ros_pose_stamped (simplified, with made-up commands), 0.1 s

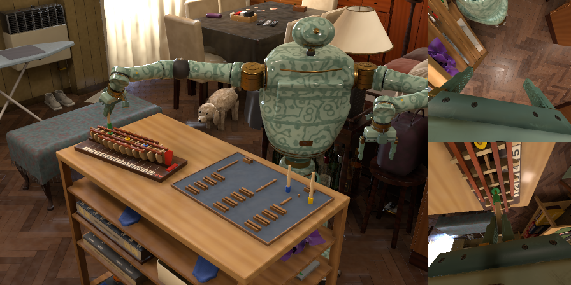R 147 -862 188, -27 -40 -88, 83 -55 0, 10. L 371 234 95, 0 0 -100, 0 100 0, 110. Base. Camera 1999 -391 1016, -88 -1 -47, 0 100 -1
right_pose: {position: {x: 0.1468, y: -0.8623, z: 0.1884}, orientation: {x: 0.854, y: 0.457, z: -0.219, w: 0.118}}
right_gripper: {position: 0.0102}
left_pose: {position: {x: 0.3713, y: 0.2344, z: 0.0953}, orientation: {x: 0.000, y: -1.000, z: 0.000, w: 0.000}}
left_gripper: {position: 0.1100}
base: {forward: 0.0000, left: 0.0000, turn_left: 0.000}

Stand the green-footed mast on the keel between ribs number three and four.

right_pose: {position: {x: 0.1462, y: -0.8623, z: 0.1790}, orientation: {x: 0.854, y: 0.457, z: -0.219, w: 0.117}}
right_gripper: {position: 0.0000}
left_pose: {position: {x: 0.3712, y: 0.2343, z: 0.0953}, orientation: {x: 0.000, y: -1.000, z: 0.000, w: 0.000}}
base: {forward: 0.0000, left: 0.0002, turn_left: 0.000}
